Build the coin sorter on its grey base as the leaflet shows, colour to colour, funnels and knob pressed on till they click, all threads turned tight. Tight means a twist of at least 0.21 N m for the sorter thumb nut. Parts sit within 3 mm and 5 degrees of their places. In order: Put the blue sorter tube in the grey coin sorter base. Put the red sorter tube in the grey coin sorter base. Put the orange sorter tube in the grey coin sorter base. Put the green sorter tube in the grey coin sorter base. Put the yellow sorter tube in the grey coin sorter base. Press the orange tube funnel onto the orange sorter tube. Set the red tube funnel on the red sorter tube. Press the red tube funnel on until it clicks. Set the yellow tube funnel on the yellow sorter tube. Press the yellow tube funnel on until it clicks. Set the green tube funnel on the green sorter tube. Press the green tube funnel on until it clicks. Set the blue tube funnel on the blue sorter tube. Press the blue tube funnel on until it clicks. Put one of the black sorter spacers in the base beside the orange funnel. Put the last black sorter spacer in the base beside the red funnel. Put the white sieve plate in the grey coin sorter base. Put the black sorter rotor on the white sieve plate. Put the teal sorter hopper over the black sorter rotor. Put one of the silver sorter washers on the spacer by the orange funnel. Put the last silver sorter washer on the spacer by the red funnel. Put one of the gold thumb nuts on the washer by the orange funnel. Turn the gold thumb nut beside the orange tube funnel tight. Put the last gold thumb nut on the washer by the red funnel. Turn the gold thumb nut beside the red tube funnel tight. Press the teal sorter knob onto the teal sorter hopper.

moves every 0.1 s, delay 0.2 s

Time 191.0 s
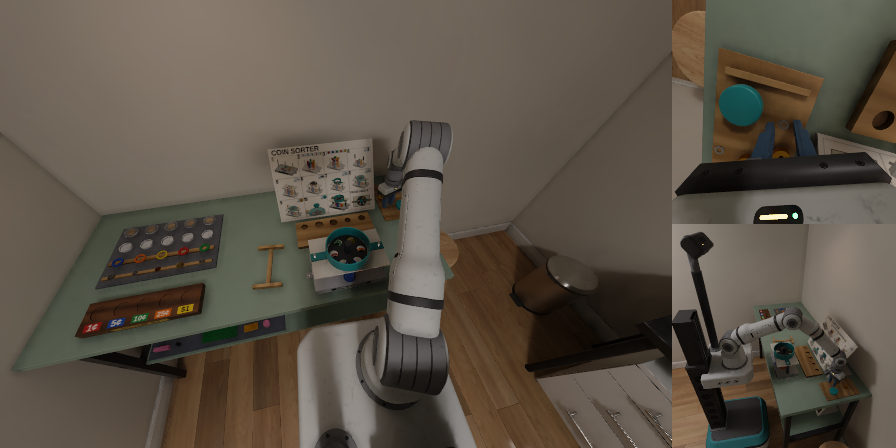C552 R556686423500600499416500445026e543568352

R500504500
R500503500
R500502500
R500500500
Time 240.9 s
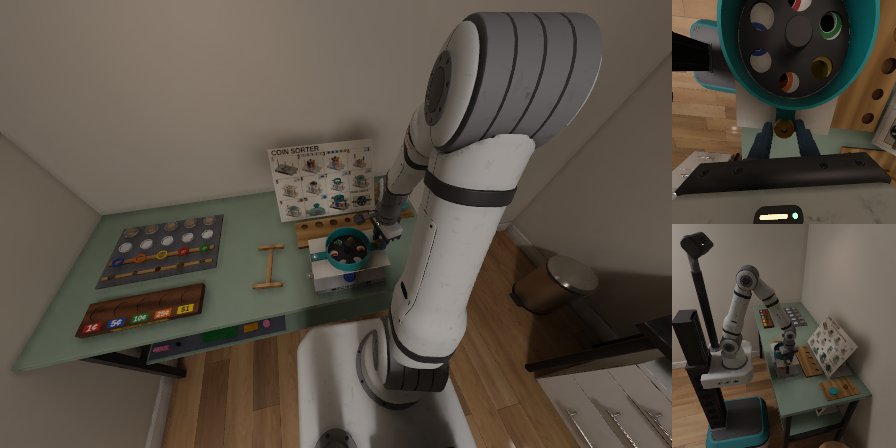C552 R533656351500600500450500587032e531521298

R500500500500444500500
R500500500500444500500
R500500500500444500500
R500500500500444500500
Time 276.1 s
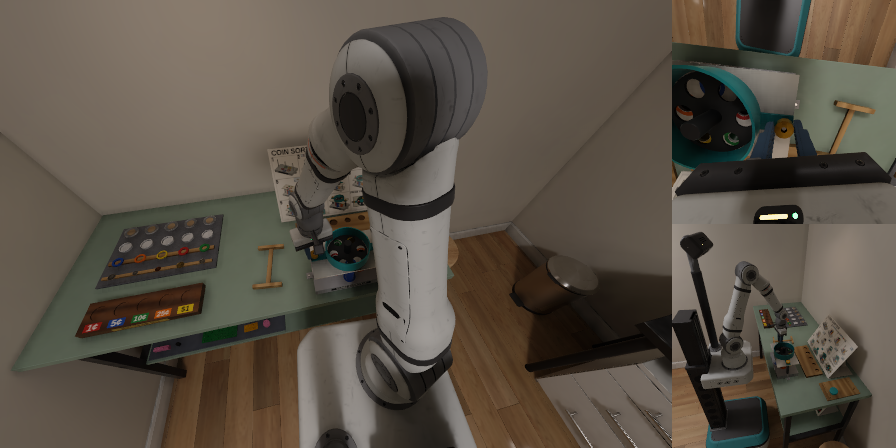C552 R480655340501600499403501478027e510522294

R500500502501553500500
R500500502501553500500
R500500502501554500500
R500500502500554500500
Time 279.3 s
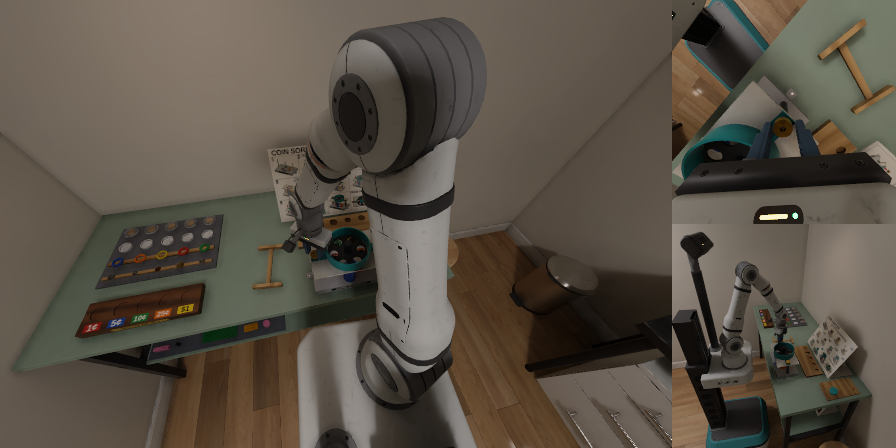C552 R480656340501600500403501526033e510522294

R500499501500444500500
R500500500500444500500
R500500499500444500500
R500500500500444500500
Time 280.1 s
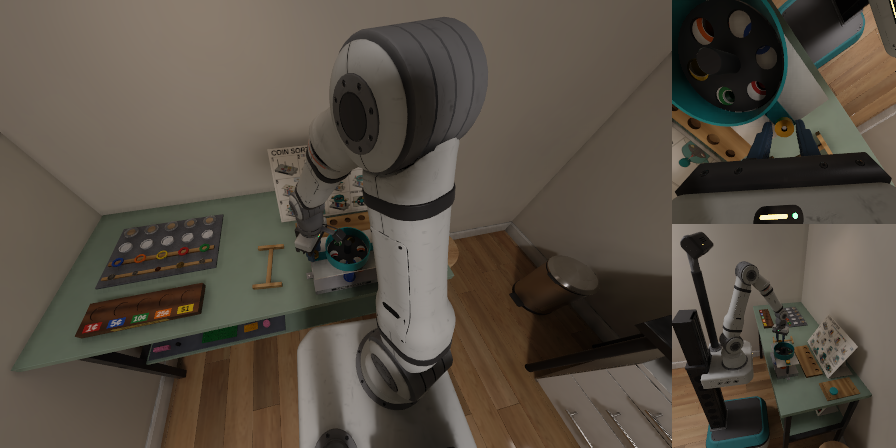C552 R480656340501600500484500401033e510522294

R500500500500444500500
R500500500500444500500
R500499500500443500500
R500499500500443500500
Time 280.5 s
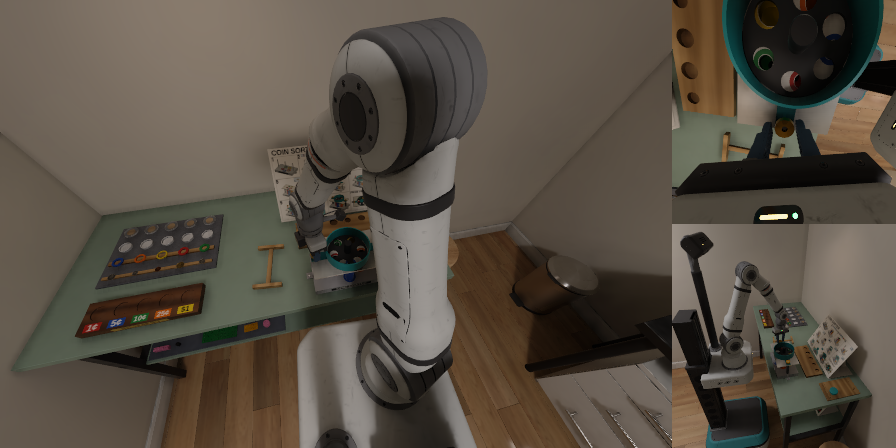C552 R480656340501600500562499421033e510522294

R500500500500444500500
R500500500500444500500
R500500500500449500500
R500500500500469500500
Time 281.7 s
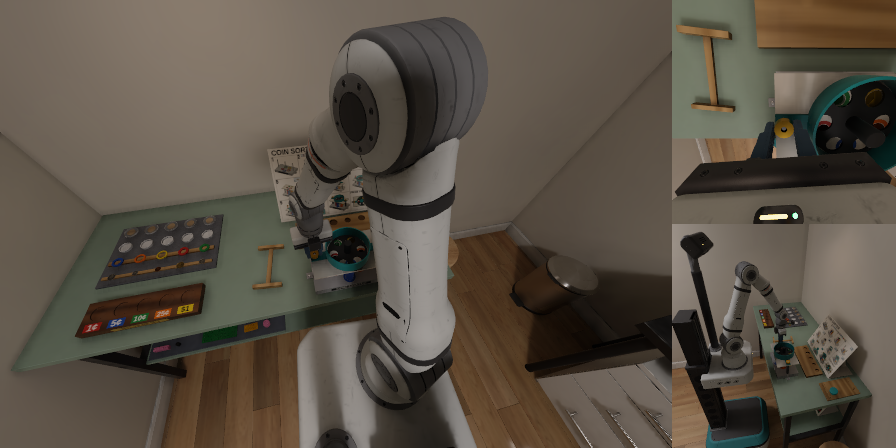C552 R480656340501600500595499531026e510522294

R500500500500537500500
R500500500500551500500
R500500500500555500500
R499500500500556500500
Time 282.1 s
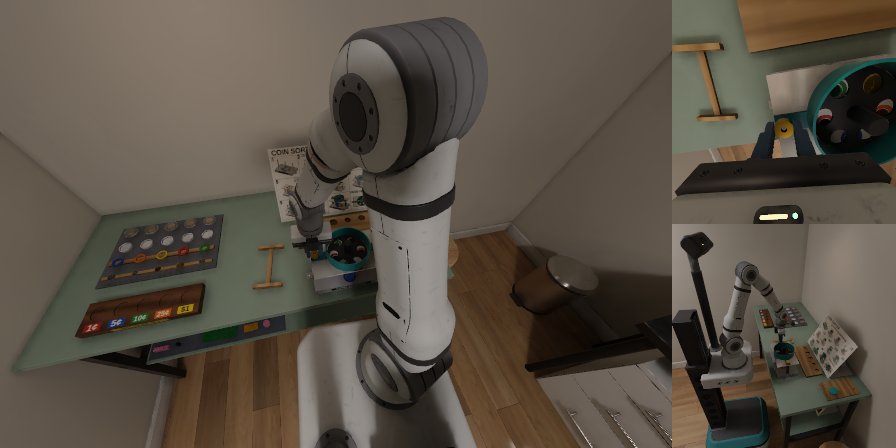C552 R480656340501600500600499506026e510522294

R499500500500556500500
R499500500500556500500
R499500500500556500504
R499500500501556500500
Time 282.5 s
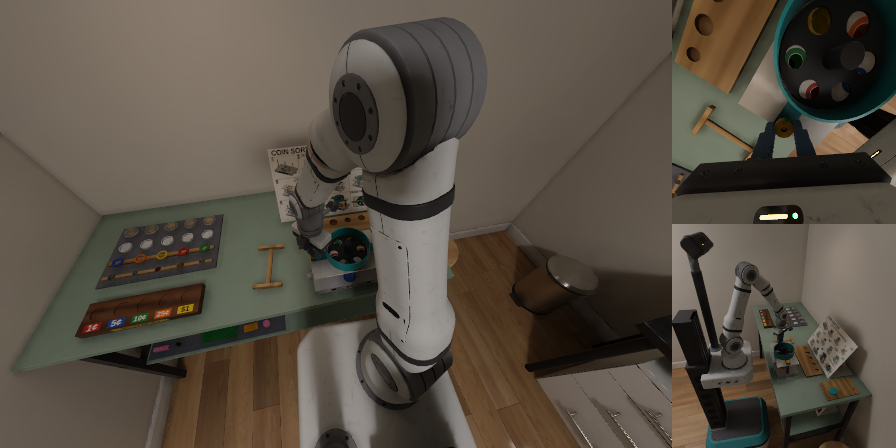C552 R480656340501600499565499424025e510522294

R499500501501556500500
R499500501500556500500
R499500501500557500500
R499500501501557500500
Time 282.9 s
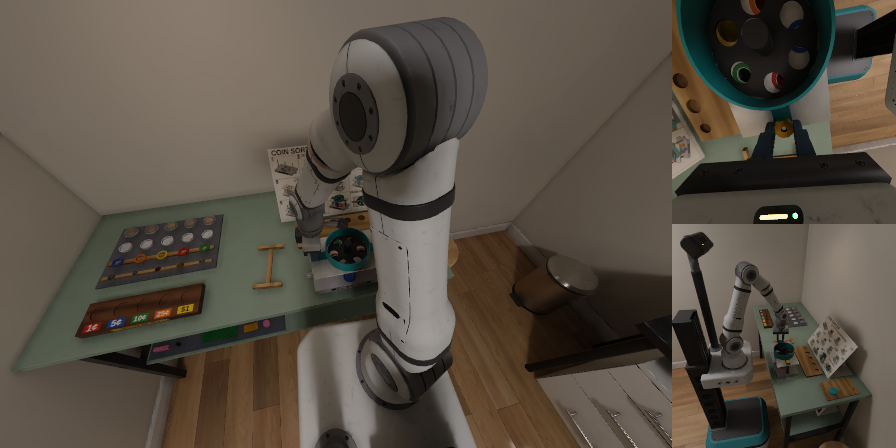C552 R480656340501600499488500401025e510522294

R499500501501556500500
R499500501500556500500
R499500501500556500500
R499500501501556500500
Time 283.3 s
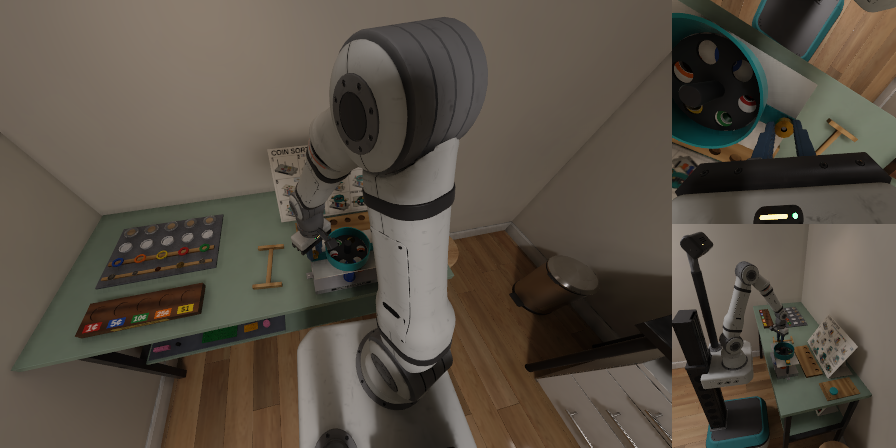C552 R480656340501600499425500434025e510522294

R499500501501556500500
R500500501500556500500
R500500501500556500500
R500500501500556500500
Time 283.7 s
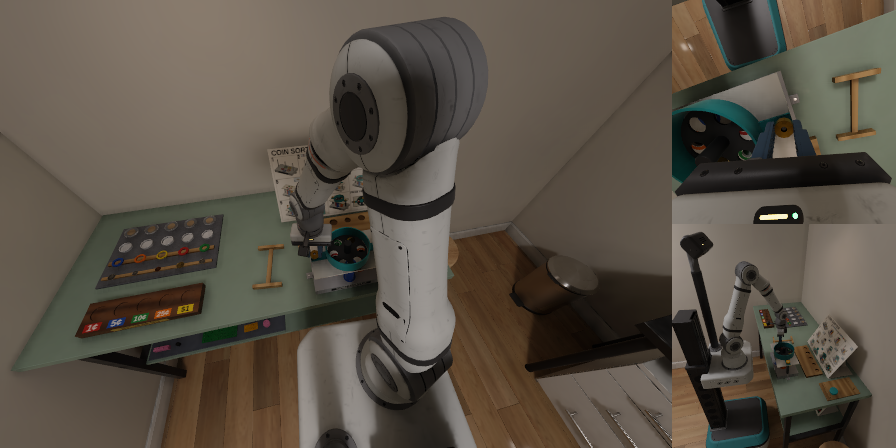C552 R480656340500600500401500511025e510522294

R500500501500556499500
R500500501500556499500
R500500501500556500500
R500500501500556500500
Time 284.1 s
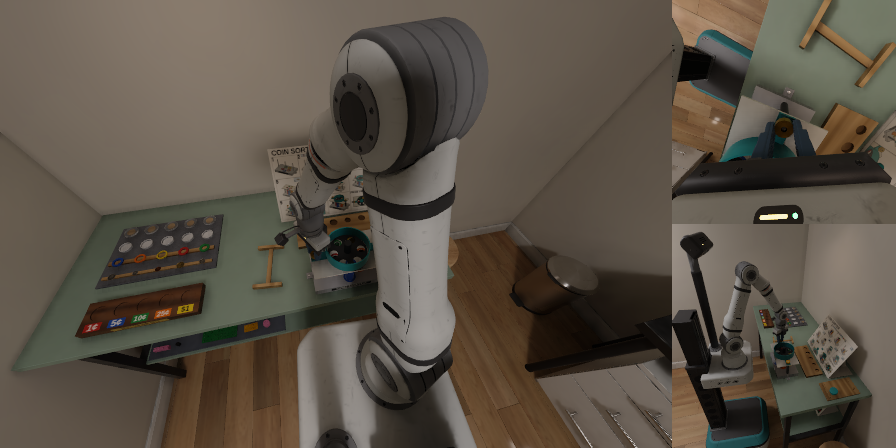C552 R480656340500600500441501581025e510522294

R500500501500556500500
R500500501500556500500
R500500501500556500500
R500500501500542500500
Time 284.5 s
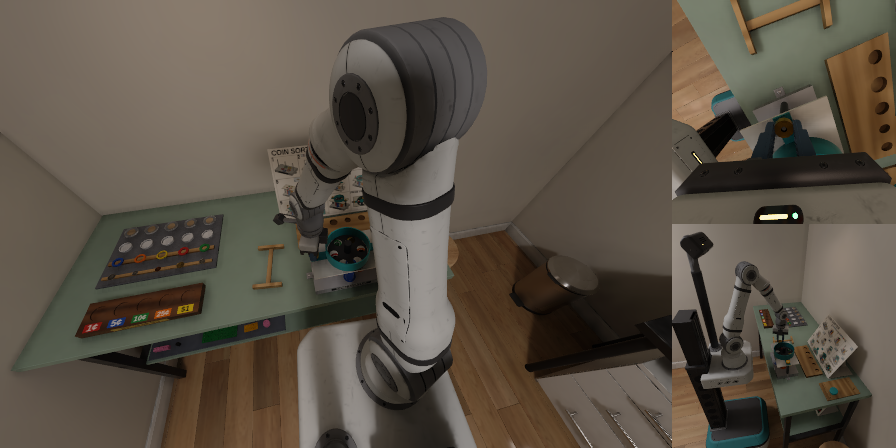C552 R480656340500600500530500595025e510522294

R500500500500519500500
hold
hold
R500500500500500500510
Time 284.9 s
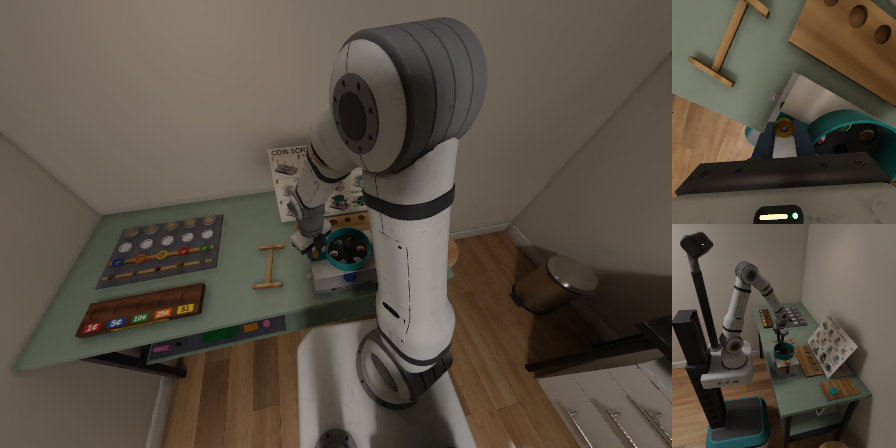C552 R480656340500600500571500571025e510522294

R500500500500500500507
hold
hold
R500500500500495500500
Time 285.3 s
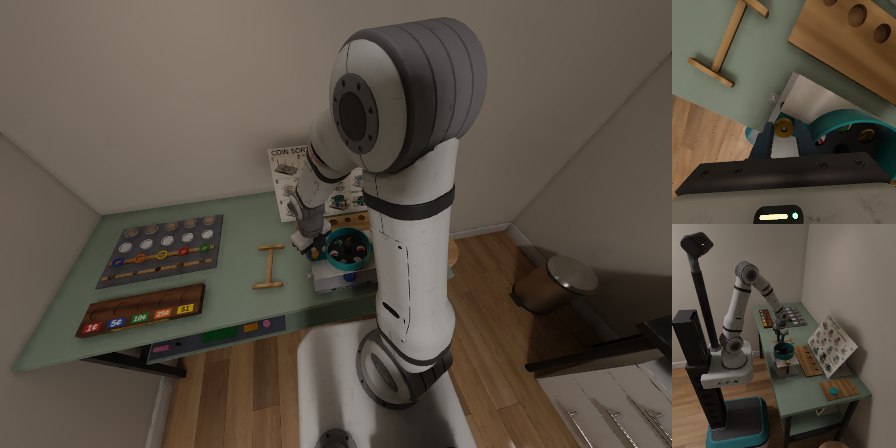C552 R480656340500600500571500571032e510522294

R500500500500475500500
R500500500500455500500
R500500500500445500500
R500500500500444500500
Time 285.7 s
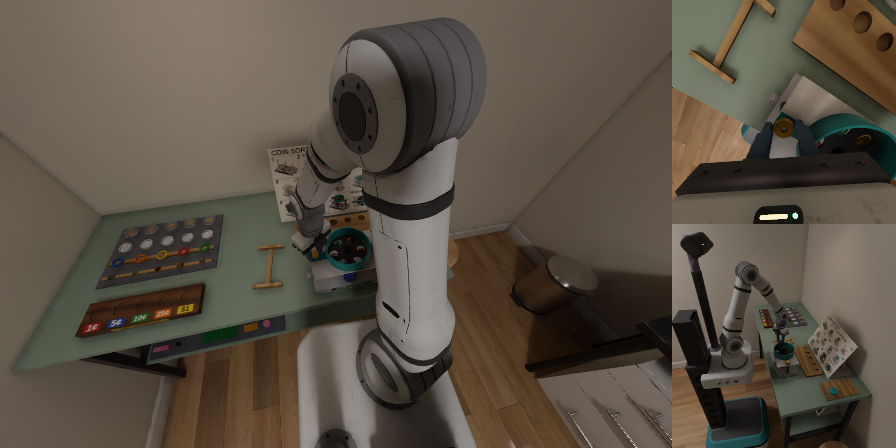C552 R480656340500600500559500581032e510522294

R500500500500444500500
R500500500500444500500
R500500500500444500500
R500500500500444500500
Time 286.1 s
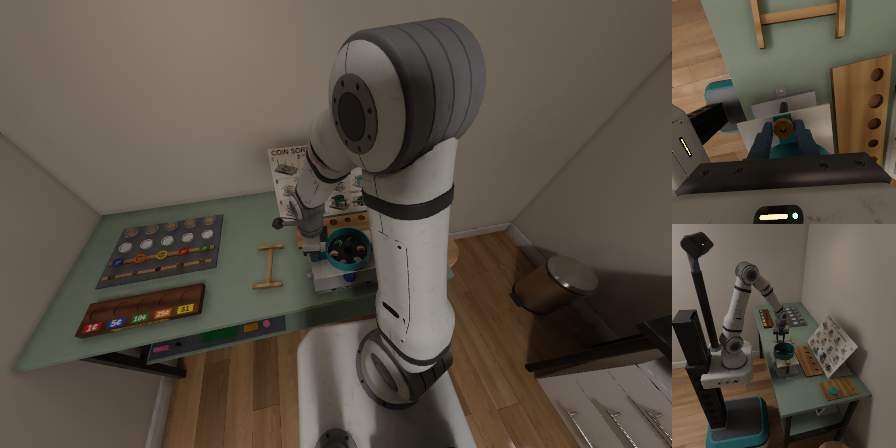C552 R480656340501600500471500596032e510522294

R500500500500444500500
R500499500500444500500
R500499500500443500500
R501500500500443500500
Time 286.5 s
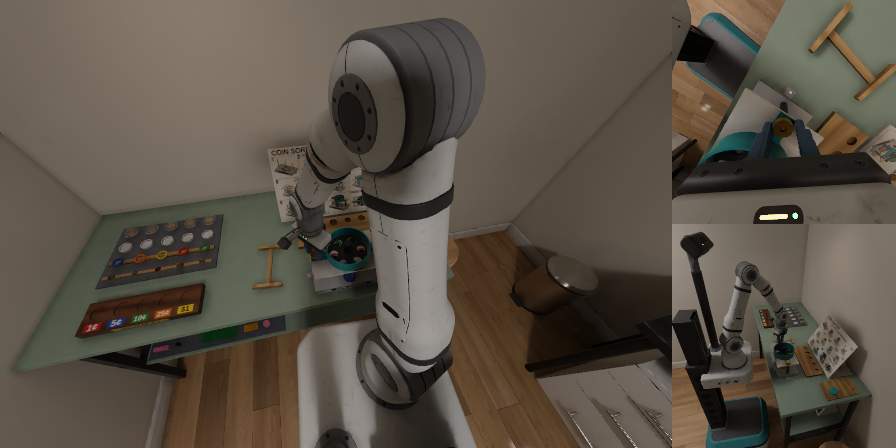C552 R480656340501600500415501553032e510522294

R501500500500444500500
R500500500500444500500
R500500500500444500500
R500500500500444500500
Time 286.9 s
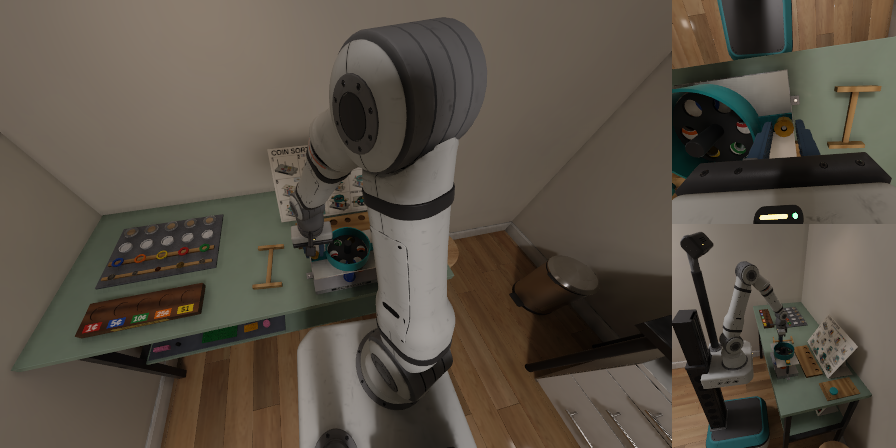C552 R480656340500600500404500472032e510522294

R500500500500444500500
R500500499500444500500
R500500500500444500500
R500499500500444500500
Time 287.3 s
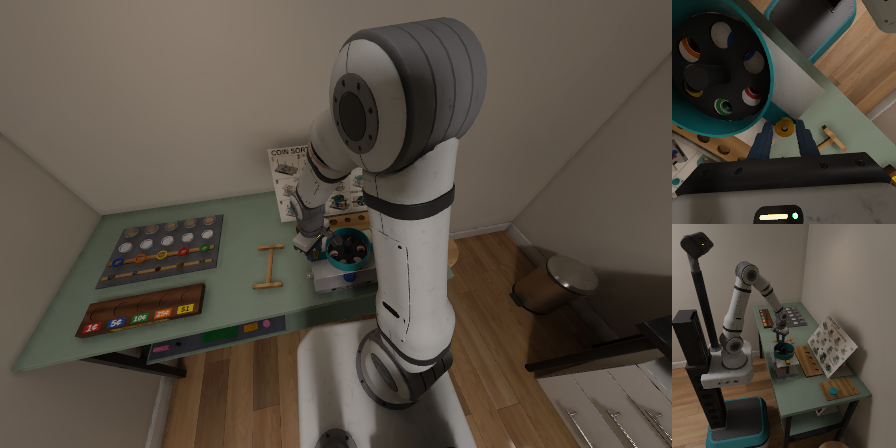C552 R480656340500600500456500410032e510522294

R500499500500444500500
R500500500500443500500
R500500500500443500500
R500500500500444500500
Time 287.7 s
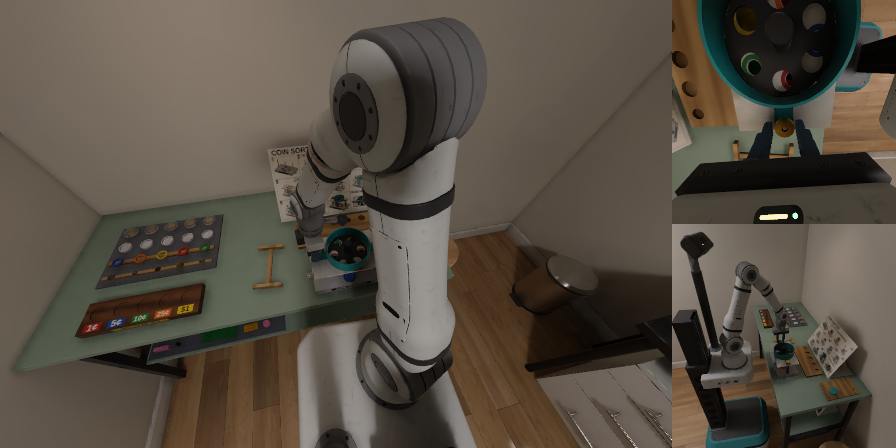C552 R480656340500600499546499411032e510522294

R500500500501444500500
R500500500500444500500
R500500500500444500500
R500500500500449500500
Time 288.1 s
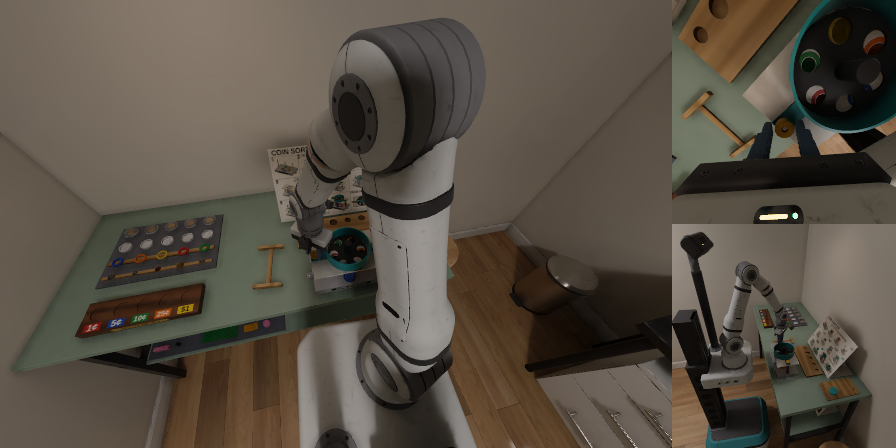C552 R480656340501600500597499475032e510522294

R500500500500469500500
hold
hold
R500499500500500500486
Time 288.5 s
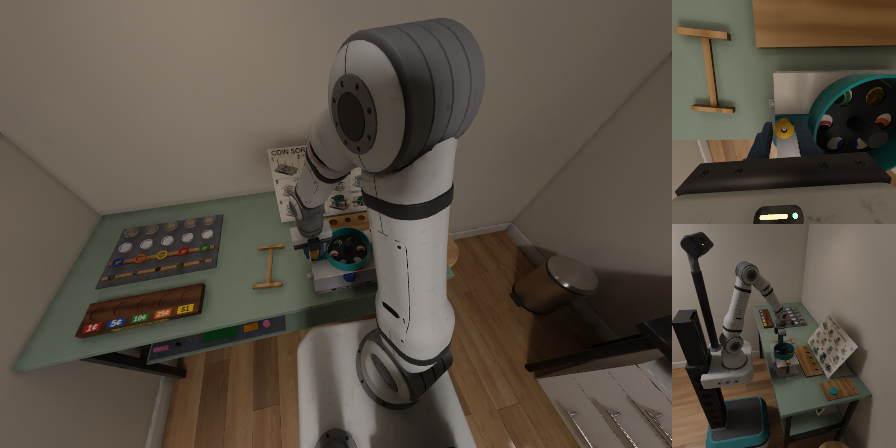C552 R480656340501600500595499532032e510522294

hold
hold
hold
hold
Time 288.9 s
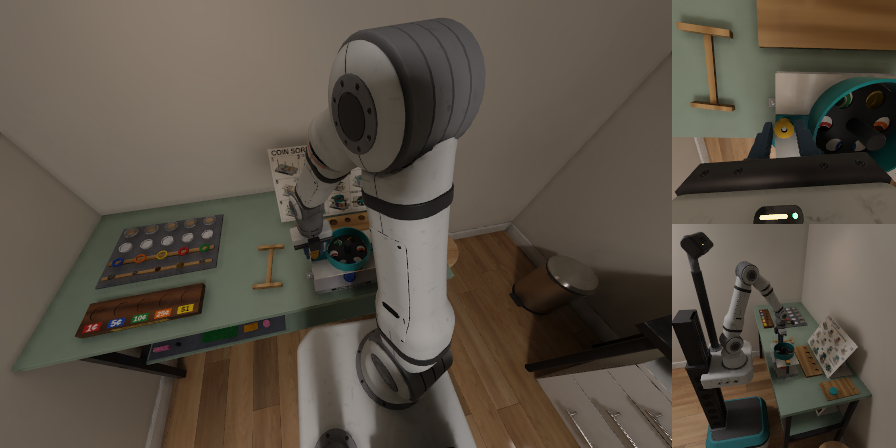C552 R480656340501600500594499533028e510522294

R500500500500515501500
R500500500500537500500
R500500500500551500500
R500500500500556500500
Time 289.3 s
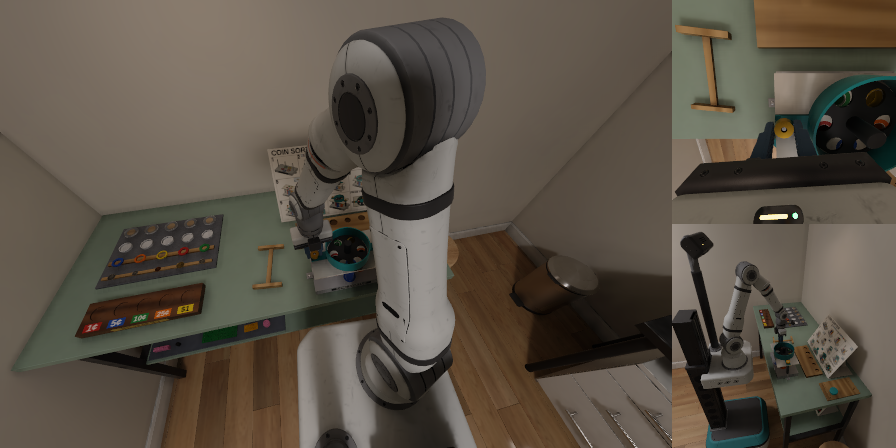C552 R480656340501600500598499517027e510522294

R499500500500557500500
R499500500500556500500
R499500500500556500500
R499500500500556500500
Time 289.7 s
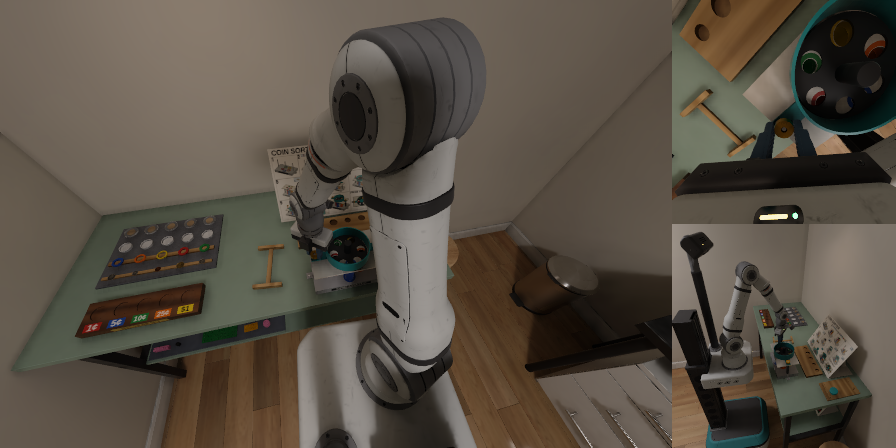C552 R480656340501600500580499440027e510522294

R499500500500556500500
R498500500500557500500
R498500501500557500500
R498500501500556500500
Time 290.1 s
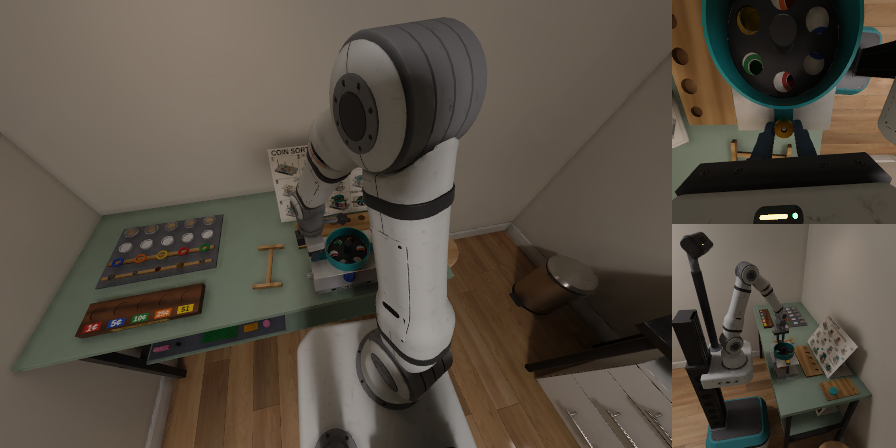C552 R481656340501600500510499400027e510522294

R498500501500556500500
R498500501500556500500
R499500502501556500500
R499500502501556500500
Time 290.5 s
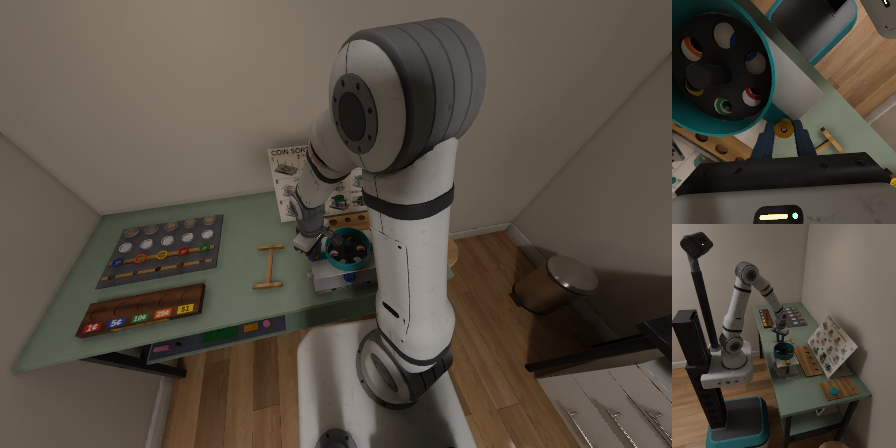C552 R480656340501600499433500426027e510522294

R499500502501557500500
R499500502501557500500
R500500502501556500500
R500500502501556500500
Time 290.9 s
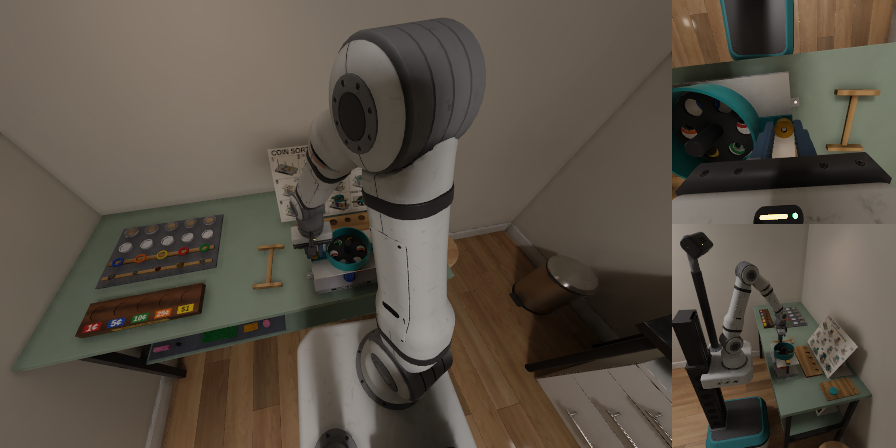C552 R480656340500600499400500500027e510522294

R500500502500556499500
R500500502500556499500
R500500502500556499500
R501500501501556500500
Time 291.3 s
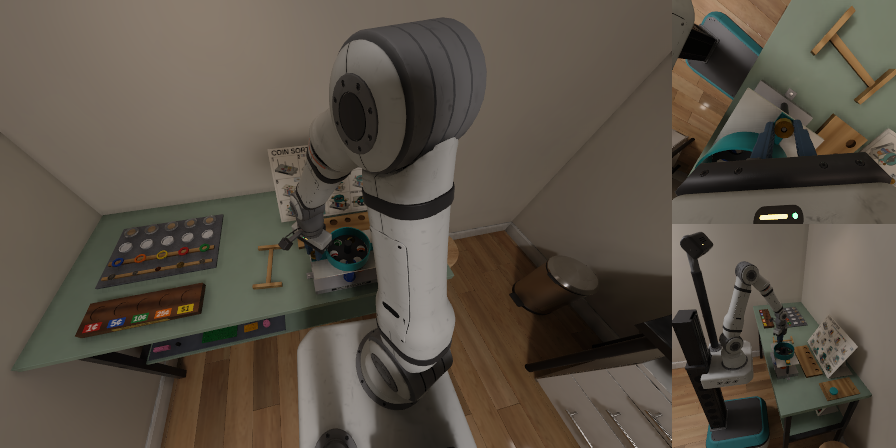C552 R480656340500600499426501567027e510522294

R501500501501556500500
R501500501500556499500
R501500501500557499500
R501500501500556500500
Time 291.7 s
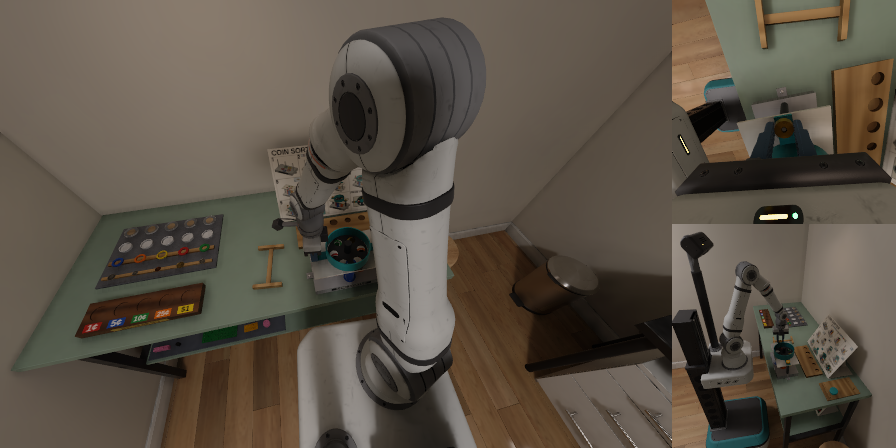C552 R480656340500600499499501600027e510522294

R501500500500542500500
R501500500500520500500
hold
hold
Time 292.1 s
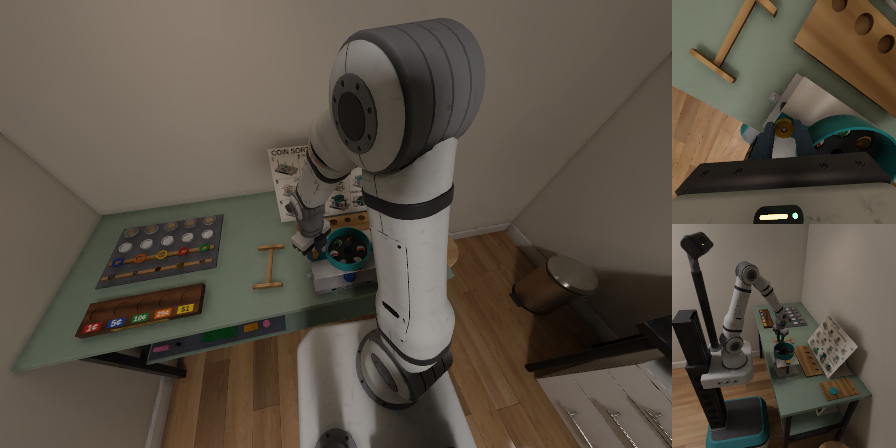C552 R480656340500600500568500573027e510522294

R500500500500499500510
R500500500500499500506
hold
hold
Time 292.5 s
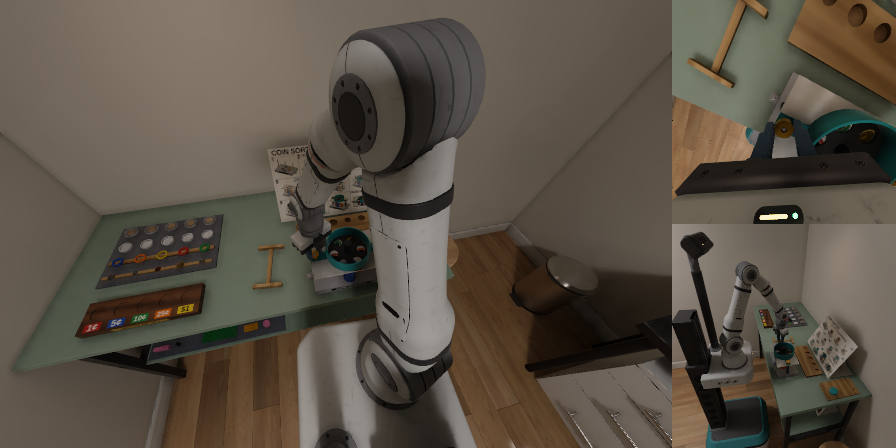C552 R480656340500600500571500570027e510522294

hold
hold
R500500500500495500500
R500500500500476500500
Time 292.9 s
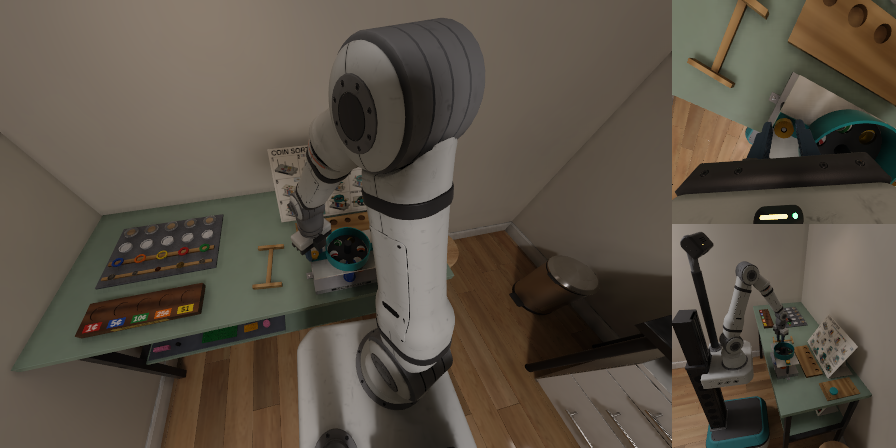C552 R480656340500600500571500571033e510522294

R500500500500457500500
R500500500500449500500
R500500500500447500500
R500500500500447500500
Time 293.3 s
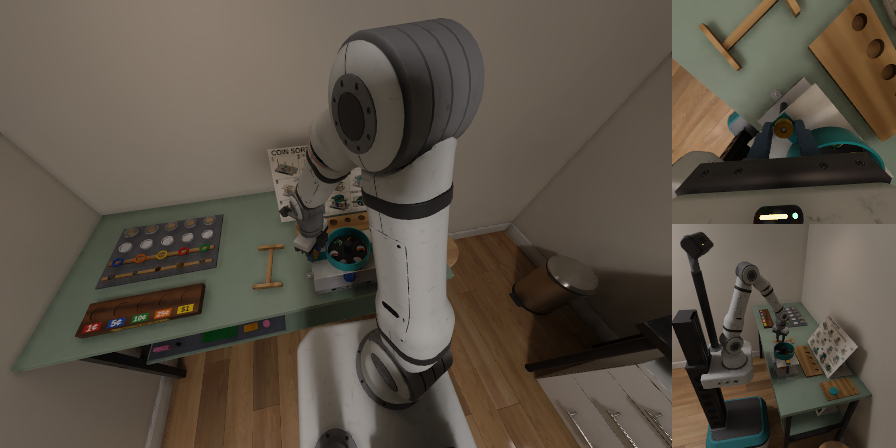C552 R480656340500600500526500597033e510522294

R500500500500447500500
R500500500500447500500
R500499500500447500500
R501499500500447500500
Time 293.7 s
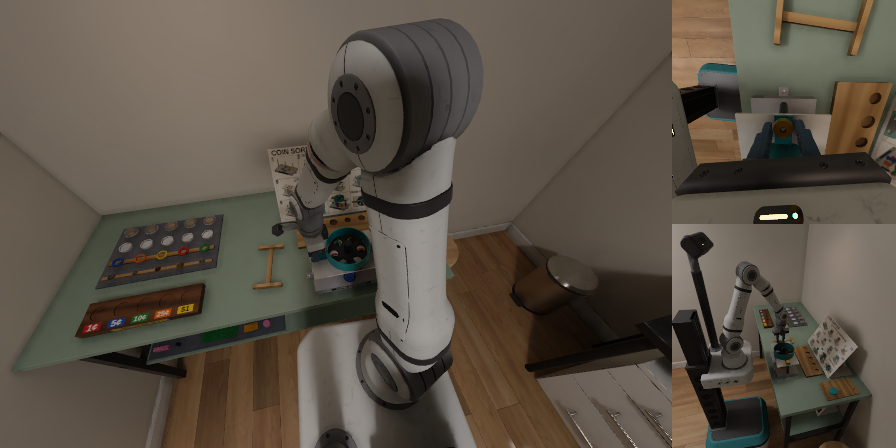C552 R480656340501600500450501586033e510522294

R501500500500446500500
R500500500500446500500
R500500499500447500500
R500500499500447500500
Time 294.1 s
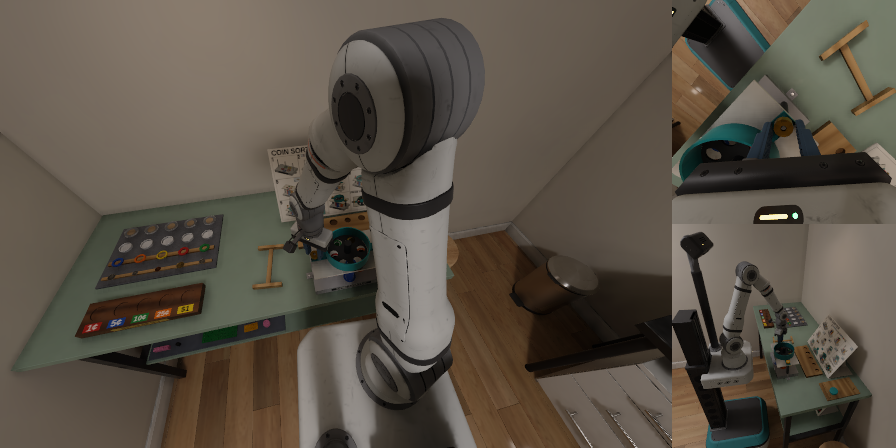C552 R480656340501600500403501525033e510522294

R500500500500447500500
R500500500500447500500
R500500500500447500500
R500500500500447500500
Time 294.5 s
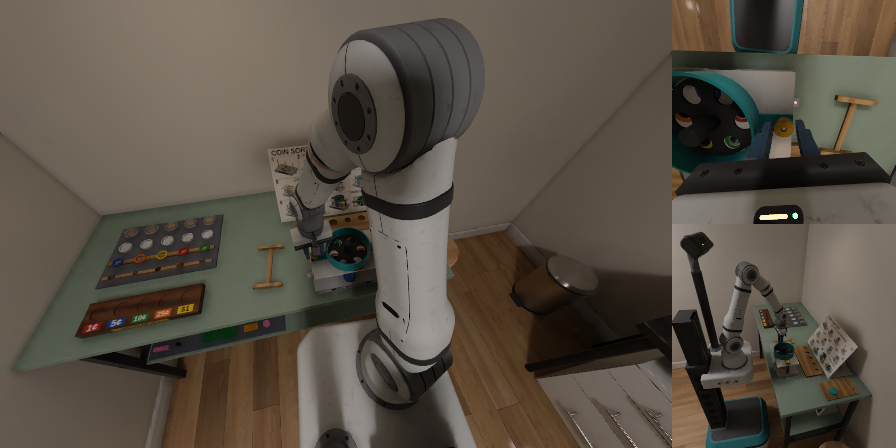C552 R480656340500600500414500449033e510522294

R500500500500447500500
R500500500500447500500
R500499500500446500500
R500499500500446500500
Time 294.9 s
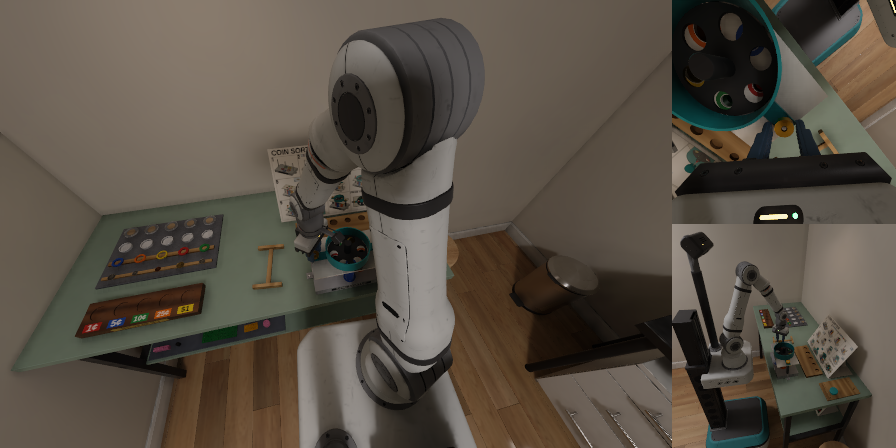C552 R480656340500600500475500403033e510522294

R500500500500447500500
R500500500500447500500
R500500500500447500500
R500500500500447500500
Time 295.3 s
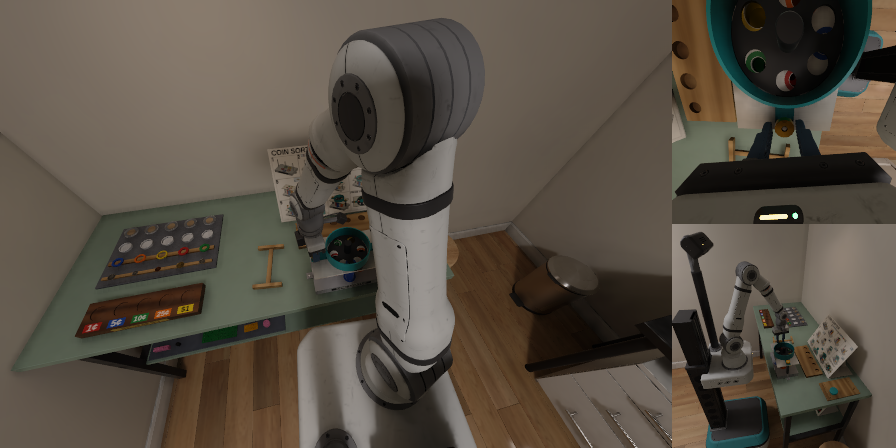C552 R480656340500600500543499410033e510522294

R500500500500452500500
R500500500500471500500
R500500500500490500500
hold
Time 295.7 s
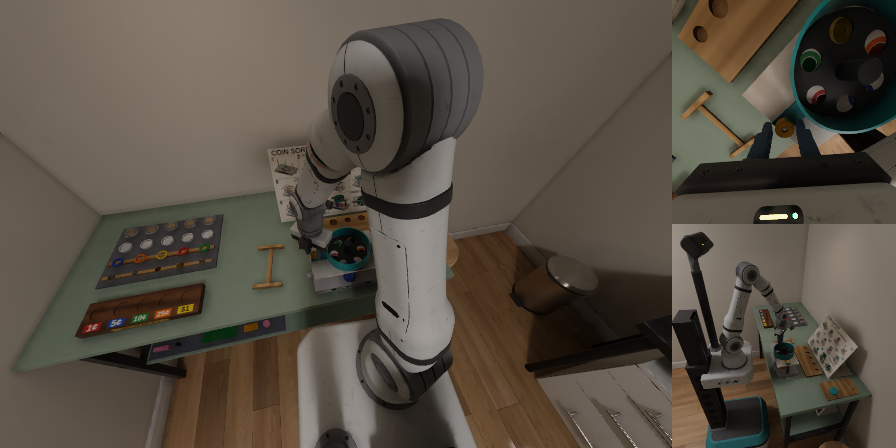C552 R480656340501600499592499460033e510522294

R500499500500500500500
hold
R500500500500500500485
hold
hold
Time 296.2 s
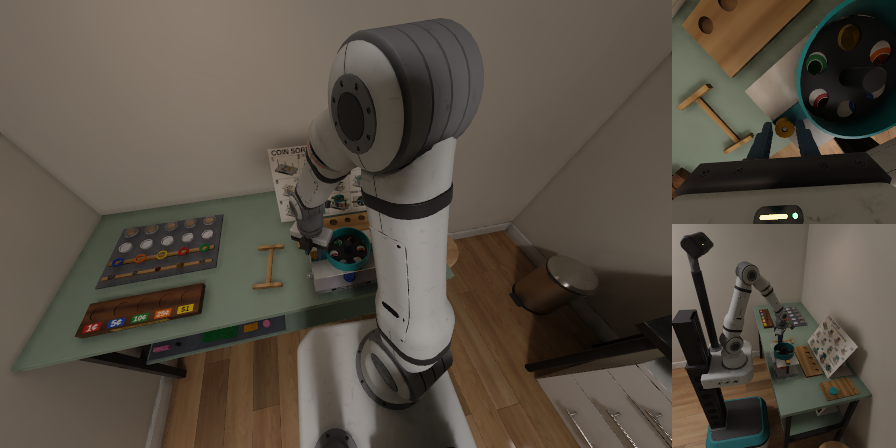C552 R480656340501600499593499464033e510522294

hold
hold
hold
R499499500500505500500
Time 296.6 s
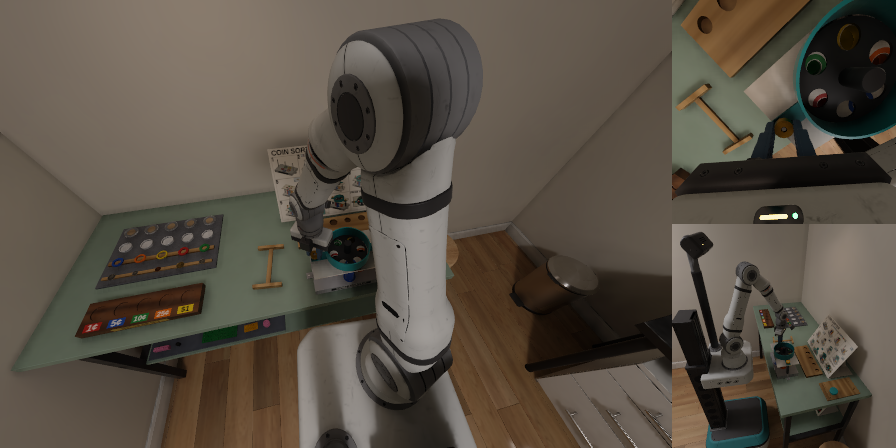C552 R480656340501600499593499464026e509522295

R499499500501525500504
R499499500501544500500
R499499500500553500500
R499499500500555500500
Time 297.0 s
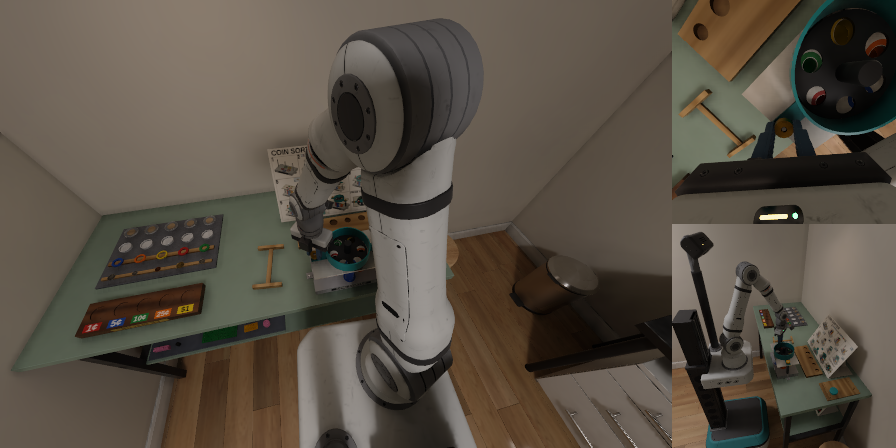C552 R480656340501600500582499443025e509522294

R499499501500556500500
R499499501500556500500
R499499501500555500500
R499499501501555500500
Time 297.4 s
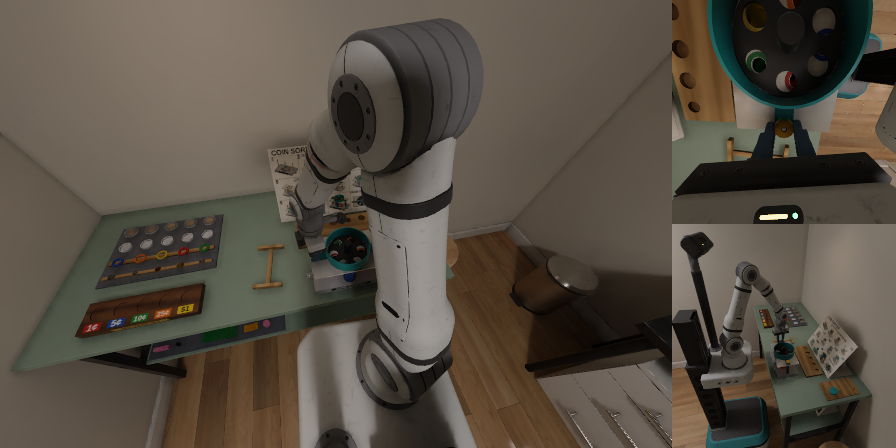C552 R480656340501600499516499401025e510522295

R499500501501556500500
R499500501500556500500
R499499501500555500500
R499499501501555500500
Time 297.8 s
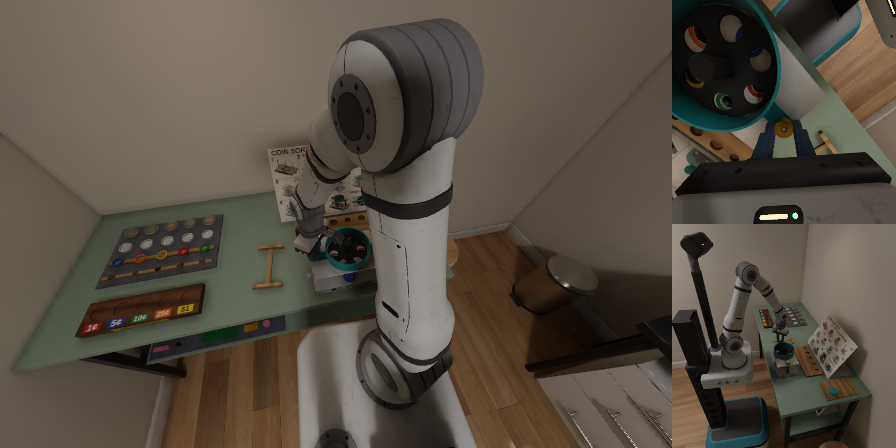C552 R480656340501600499439500421025e509522295

R499499501501556500500
R499499501500556500500
R500499501500555500500
R500499501500555500500
